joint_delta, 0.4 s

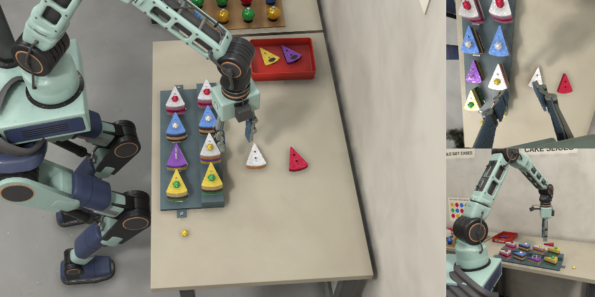R joints 34 27 2 98 -1 56 47, 448 -268 113, -1 0 -100, 98 20 -1, 61. Torso joints 223. Base. Camera 248 -1153 1365, 11 56 -82, 98 -21 -2

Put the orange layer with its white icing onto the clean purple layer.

R480590498427500477517500 B500500500
